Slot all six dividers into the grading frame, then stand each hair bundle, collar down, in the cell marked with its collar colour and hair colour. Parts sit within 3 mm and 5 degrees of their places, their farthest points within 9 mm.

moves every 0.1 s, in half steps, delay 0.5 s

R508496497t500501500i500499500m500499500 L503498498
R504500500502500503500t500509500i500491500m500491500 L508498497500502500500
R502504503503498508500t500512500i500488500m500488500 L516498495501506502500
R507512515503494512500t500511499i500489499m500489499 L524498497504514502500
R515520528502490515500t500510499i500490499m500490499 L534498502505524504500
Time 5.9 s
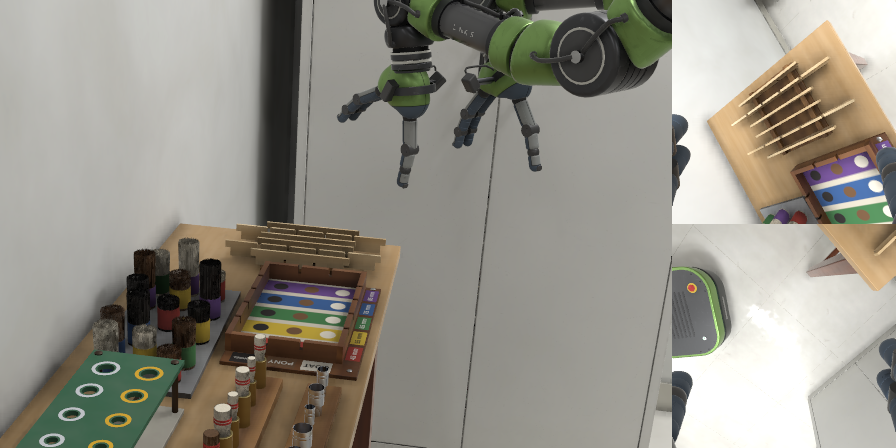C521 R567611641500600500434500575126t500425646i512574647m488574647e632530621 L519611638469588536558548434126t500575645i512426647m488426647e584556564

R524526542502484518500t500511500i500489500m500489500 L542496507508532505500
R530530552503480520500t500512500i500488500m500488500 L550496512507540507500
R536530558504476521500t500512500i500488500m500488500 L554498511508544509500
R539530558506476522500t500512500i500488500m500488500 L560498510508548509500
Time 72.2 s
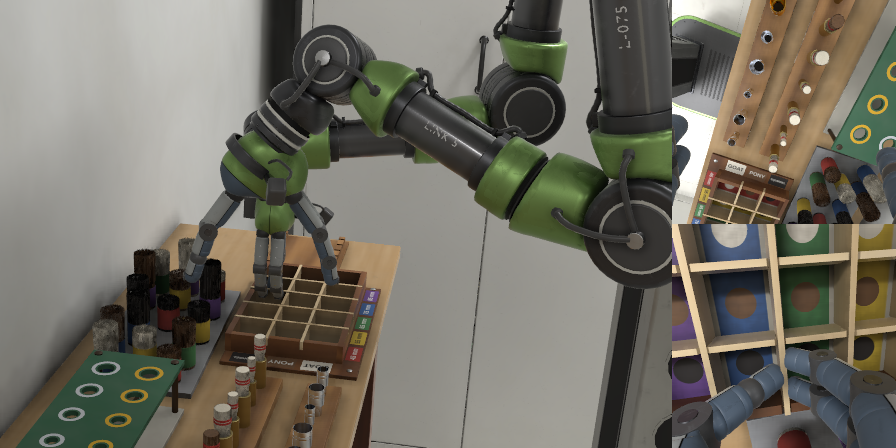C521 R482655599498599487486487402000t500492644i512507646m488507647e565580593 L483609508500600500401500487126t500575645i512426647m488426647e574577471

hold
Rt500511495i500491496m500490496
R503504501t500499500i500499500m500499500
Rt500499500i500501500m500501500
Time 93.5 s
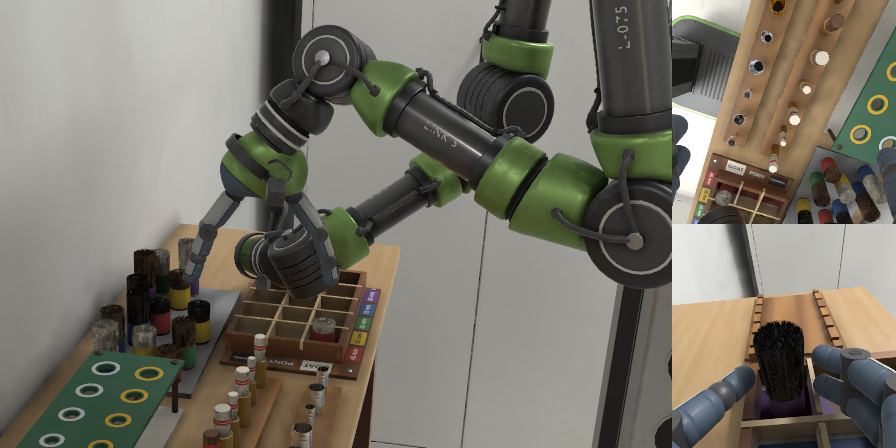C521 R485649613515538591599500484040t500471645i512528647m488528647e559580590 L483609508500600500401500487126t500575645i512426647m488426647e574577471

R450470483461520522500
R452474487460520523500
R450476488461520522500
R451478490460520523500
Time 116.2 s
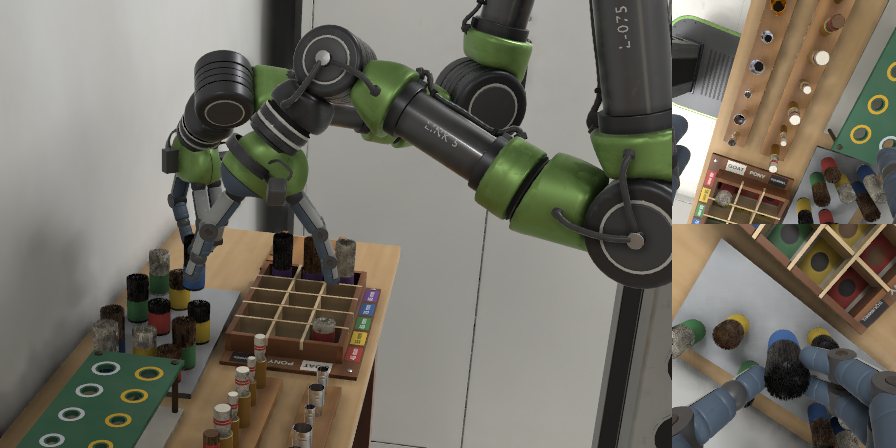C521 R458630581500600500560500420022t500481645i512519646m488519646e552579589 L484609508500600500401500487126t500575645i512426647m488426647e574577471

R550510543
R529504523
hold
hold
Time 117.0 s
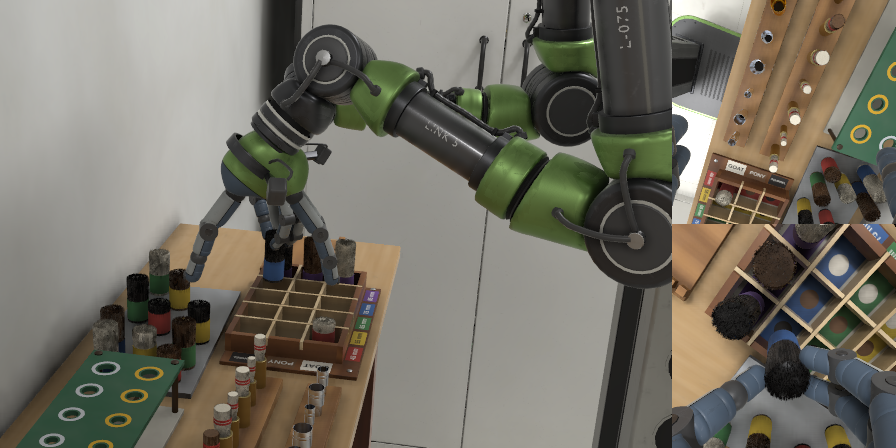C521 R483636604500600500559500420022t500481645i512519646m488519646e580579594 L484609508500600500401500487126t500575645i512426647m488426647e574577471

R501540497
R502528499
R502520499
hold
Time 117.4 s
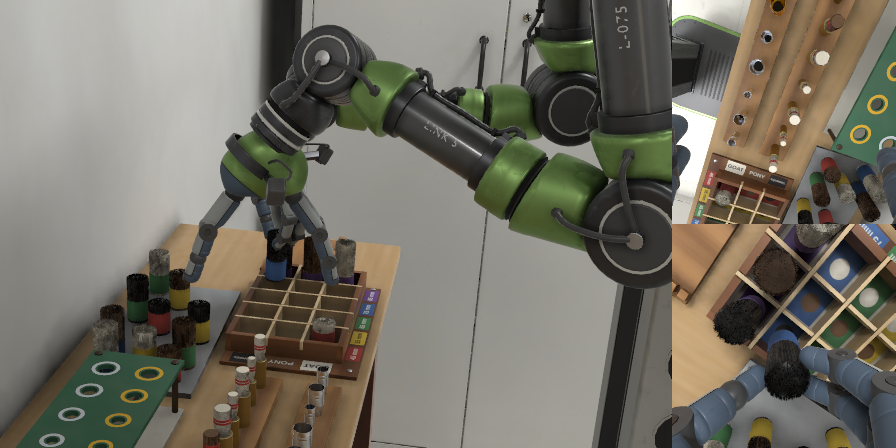C521 R483637604500600500559500420022t500481645i512519646m488519646e580579594 L483609508500600500401500487126t500575645i512426647m488426647e574577471

hold
R502502499
hold
hold
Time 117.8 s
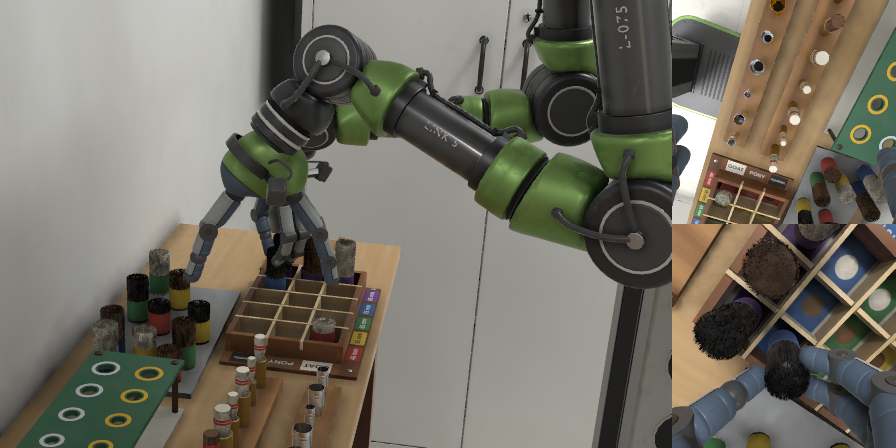C521 R483644604500600500560500420022t500481645i512519646m488519646e580580594 L484609508500600500401500487126t500575645i512426647m488426647e574577471

Rt500507498i500493498m500493498
Rt500502499i500498499m500498499
Rt500499500i500501500m500501500
Rt500498500i500502500m500502500
Rt500497500i500504500m500504500
Rt500497500i500504500m500504500
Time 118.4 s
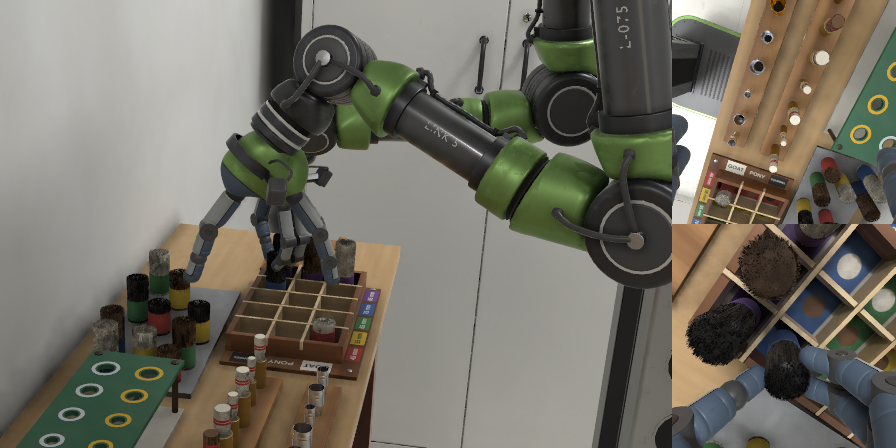C521 R483645604500600500559500420021t500481645i512519646m488519646e579579594 L484609508500600500401500487126t500575645i512426647m488426647e574577471

hold
hold
R502494499m500501500
R502474499
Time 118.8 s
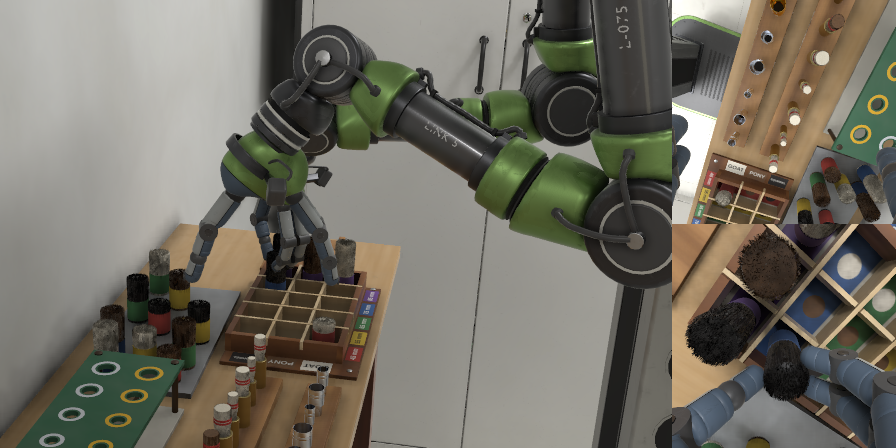C521 R483645604500600500559500420025t500478645i512520646m488520646e579580594 L484609508500600500401500487126t500575645i512426647m488426647e574577471

R498454494m500501500
R475452469500490500500t500499500i500501500
R446462440500480500500
R422478415500472500500
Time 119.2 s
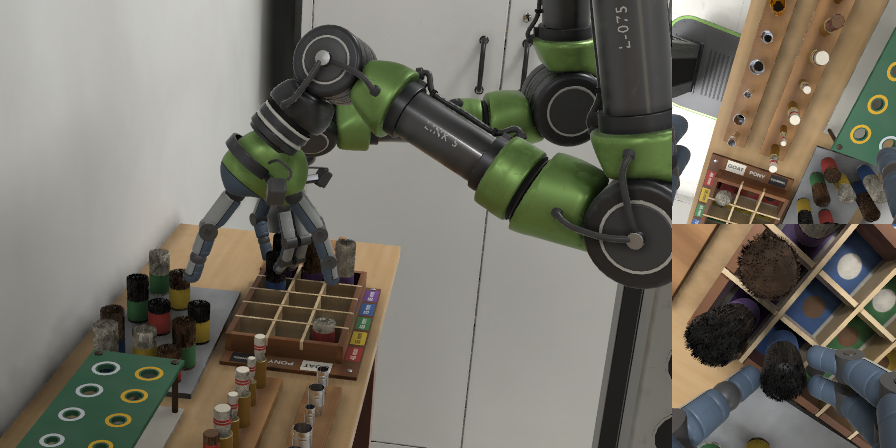C521 R483645604500600500559500420031t500475645i512524646m488524646e579580594 L483609508500600500401500487126t500575645i512426647m488426647e574577471

R411490402500468500500
R407496397500468500500
R406498396498466501500
R406498396498466501500
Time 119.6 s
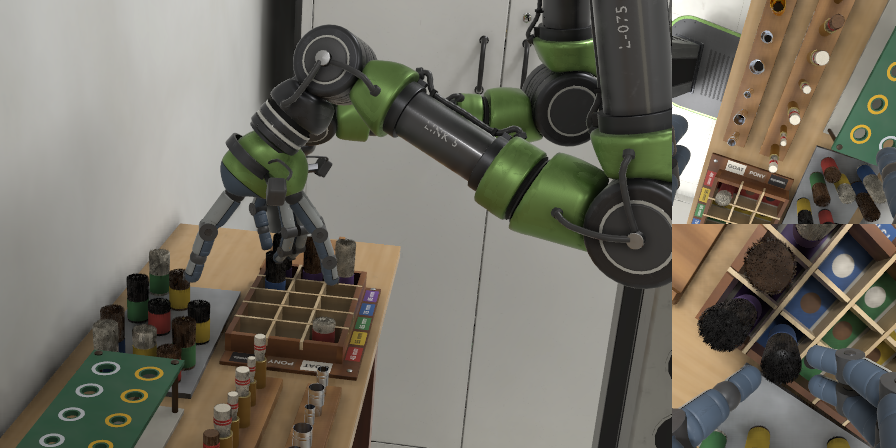C521 R482640603500600500560500420032t500475645i512524646m488524646e579580594 L484609508500600500401500487126t500575645i512426647m488426647e574577471

R406498396498466501500
R406498396498466501500
R406498396498466501500
R407498398498466501500
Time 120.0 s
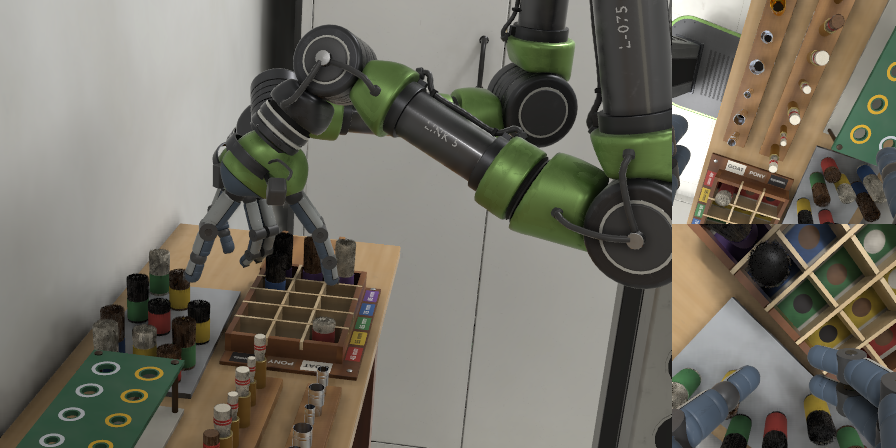C521 R469638589500600501573500431034t500474645i512525646m488525646e566580593 L483609508500600500401500487126t500575645i512426647m488426647e574577471

R410498400498468501500
R425498416498472501500
R443498434499478503500
R467498462
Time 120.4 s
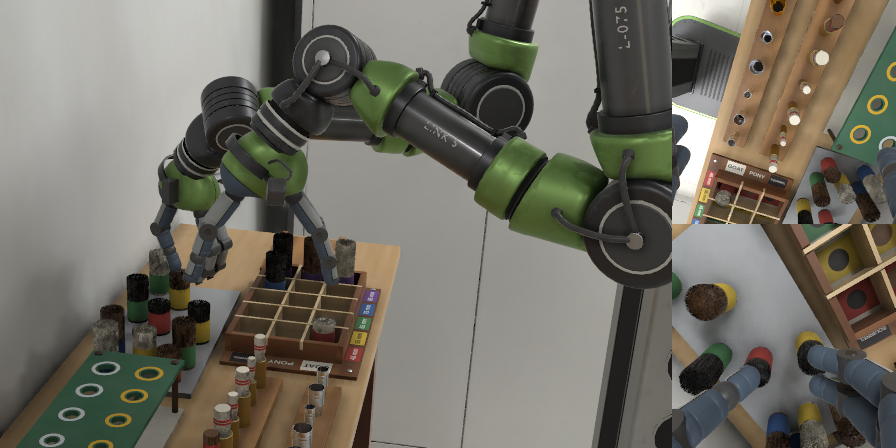C521 R451638569500600500586500448034t500474645i512525646m488525646e546578586 L483609508500600500401500487126t500575645i512426647m488426647e574577471

hold
R496498495500498500500
R500498500
hold
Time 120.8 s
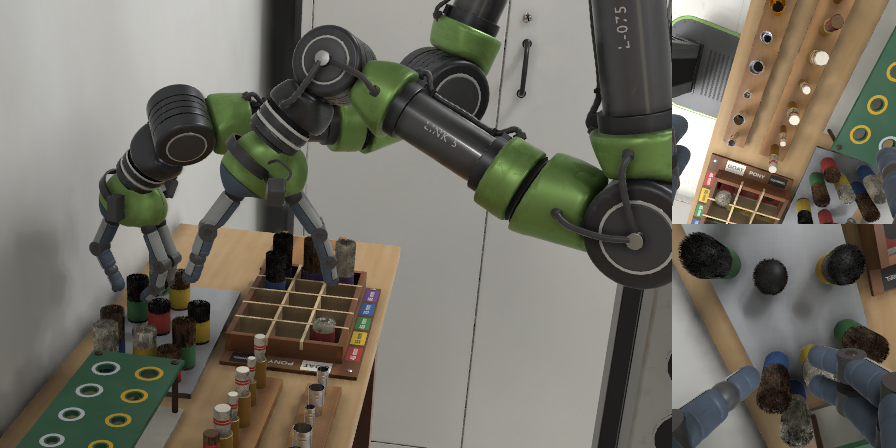C521 R437638554501600500593499464034t500474645i512525646m488525646e532573579 L483609508500600500401500487126t500575645i512426647m488426647e574577471

hold
R503512501
R503524501
R503534501
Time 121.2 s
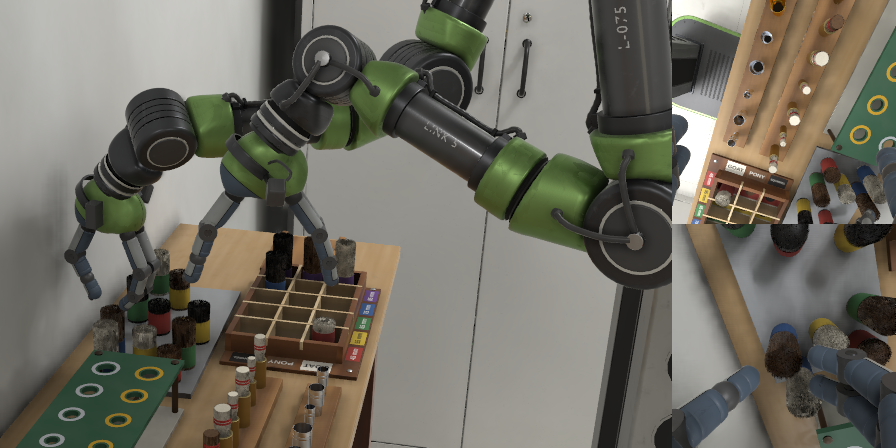C521 R434638550500600500595500468034t500474645i512525646m488525646e530572578 L483609508500600500401500487126t500575645i512426647m488426647e574577471

R503534501
R503524501
hold
R503504501
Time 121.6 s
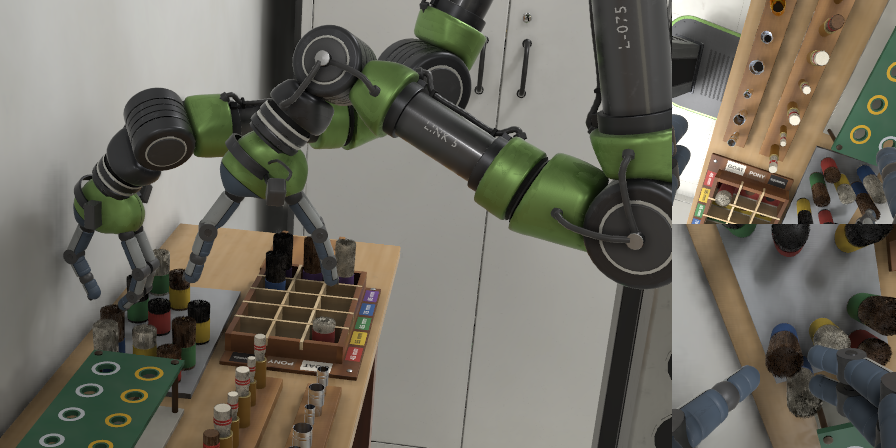C521 R433638550500600500595500468034t500474645i512525646m488525646e529572578 L483609508500600500401500487126t500575645i512426647m488426647e574577471

hold
hold
hold
hold
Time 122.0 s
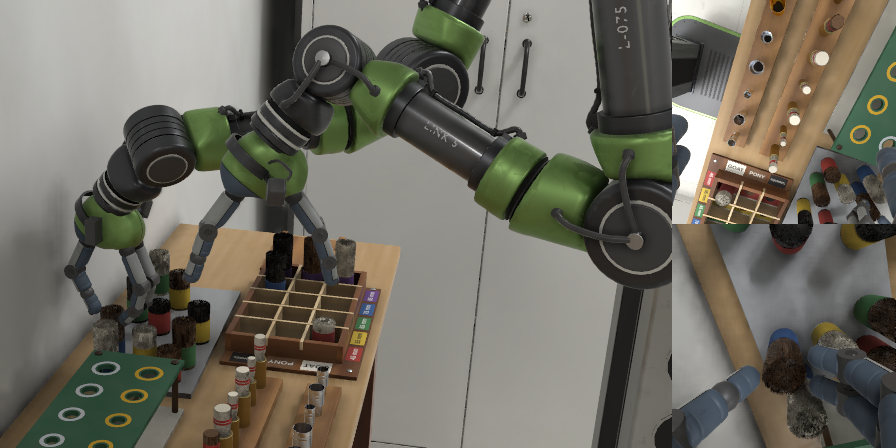C521 R434644550500600500595500468034t500474645i512525646m488525646e529571577 L483609508500600500401500487126t500575645i512426647m488426647e574577471

hold
R501498502
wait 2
Rt500504500i500496500m500495500
hold
Ri500496500m500495500
Rt500504500i500496500m500495500
Ri500496500m500495500
Rt500499500i500496500m500501500
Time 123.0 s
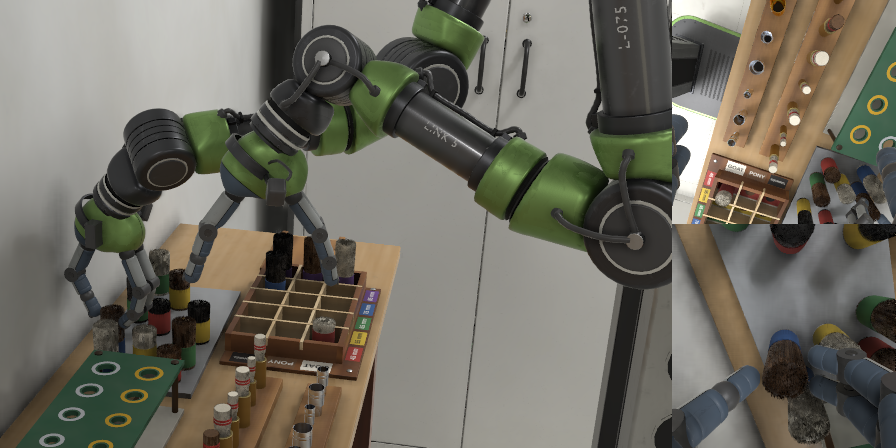C521 R433644551500600500595500468034t500474645i512525646m488525646e528571578 L483609508500600500401500487126t500575645i512426647m488426647e574577471

Rt500501500i500500501m500499499
Rt500505498i500498499m500495498
Rt500509497i500496498m500493498
Ri500495498
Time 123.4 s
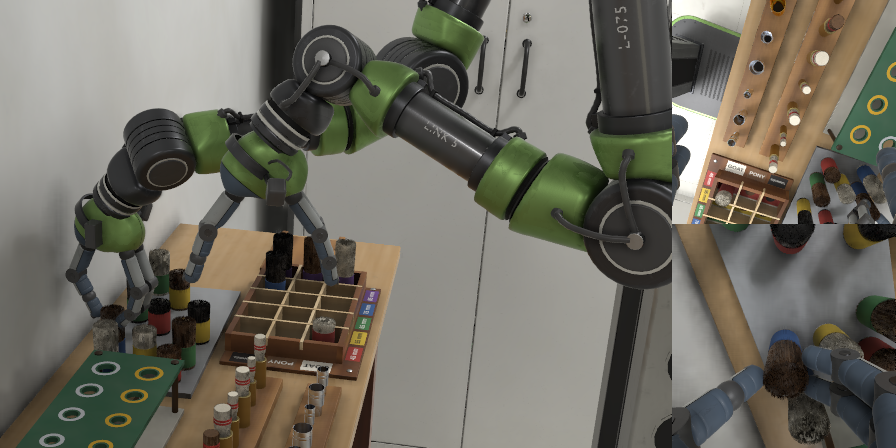C521 R433644551500600500595500468024t500479645i512520646m488520647e528571578 L483609508500600500401500487126t500575645i512426647m488426647e574577471

R503486501t500507498
R504466500
R511440506500502500500m500493498
R525418518500504500500
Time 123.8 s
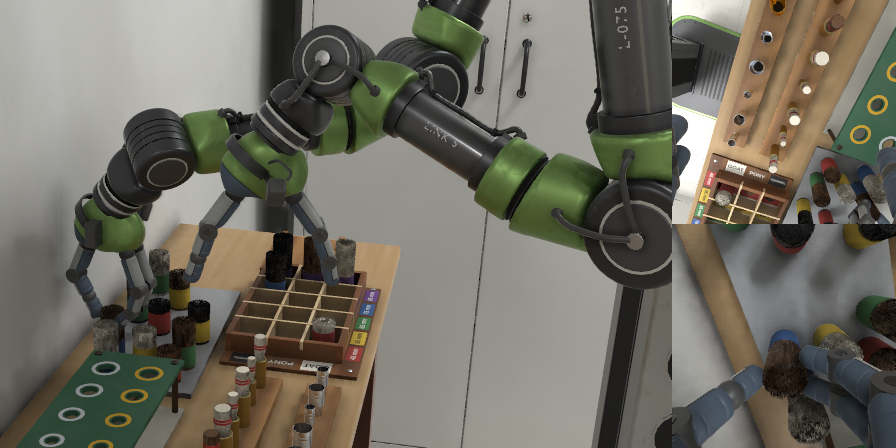C521 R433644551500600500595500468023t500479645i512519647m488519646e528571578 L483609508500600500401500487126t500575645i512426647m488426647e574577471

R545416538500508500500
R572436561500514500500
R592460577500518500500t500508498i500494498m500492498
R602478588500520500500t500509498i500493498m500491498
